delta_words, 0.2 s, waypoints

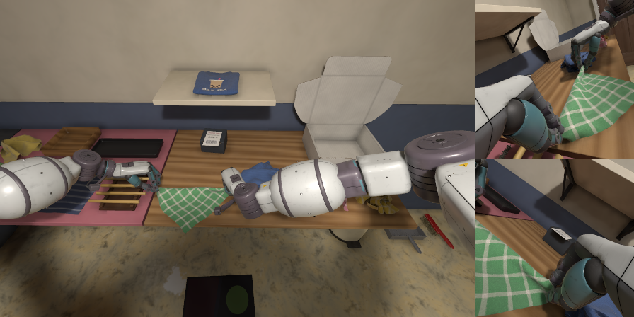R -36 688 559, -10 93 36, -26 -38 89, 0, tips 20 49 154, 30 65 155, 6 61 155. L -340 684 561, 34 94 0, -80 29 -53, 0, tips 20 -49 153, 30 -60 154, 6 -63 154. Base. Head 0 43. Camera 1505, 0 68 73, 100 0 0

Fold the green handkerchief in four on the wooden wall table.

R right 0t502517494i499488495m500496498 L right 1 up 1t502497498i500493501m500495499 B500500500 E499500
